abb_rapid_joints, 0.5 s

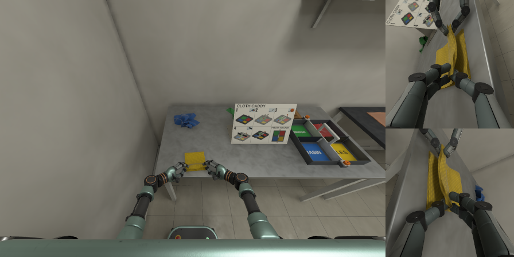R joints -2 2 68 85 -48 -79, 499 -84 835, 58 73 -37, 54 0 84, 0, tips 0 -7 147, 12 6 148, -12 6 148. L joints -5 -3 70 80 -46 -79, 485 44 835, 58 -73 -37, -54 0 -84, 0, tips 0 8 147, 12 -5 148, -12 -5 148. Torso joints 851. Base. Head 0 49. Camera 130 0 1610, 66 0 -75, 0 -100 0
T_ROB_R: MoveAbsJ [-2.3,2.0,67.8,84.6,-47.9,-79.1], vmax, fine, tool0;
T_ROB_R: g_MoveTo 0.0;
T_ROB_R: Set_thumb [0.0,-7.5,146.9];
T_ROB_R: Set_index [11.5,6.3,147.6];
T_ROB_R: Set_middle [-11.5,5.8,148.0];
T_ROB_L: MoveAbsJ [-4.5,-2.8,70.1,79.6,-46.4,-78.9], vmax, fine, tool0;
T_ROB_L: g_MoveTo 0.0;
T_ROB_L: Set_thumb [0.0,7.5,146.8];
T_ROB_L: Set_index [11.5,-5.2,147.8];
T_ROB_L: Set_middle [-11.5,-5.4,147.8];
Set_torso [851.3];
Set_base [0.0,0.0,0.0];
Set_head [0.0,48.6];

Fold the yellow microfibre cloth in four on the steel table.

T_ROB_R: MoveAbsJ [-2.5,1.9,67.3,85.7,-47.8,-80.8], vmax, fine, tool0;
T_ROB_R: g_MoveTo 0.3;
T_ROB_R: Set_thumb [0.0,2.5,141.9];
T_ROB_R: Set_index [11.5,-0.7,143.6];
T_ROB_R: Set_middle [-11.5,-2.2,144.0];
T_ROB_L: MoveAbsJ [-4.8,-2.8,69.9,80.5,-46.4,-80.1], vmax, fine, tool0;
T_ROB_L: Set_thumb [0.0,-10.5,137.8];
T_ROB_L: Set_index [11.5,8.8,140.8];
T_ROB_L: Set_middle [-11.5,8.6,140.8];
Set_base [0.0,0.1,0.0];
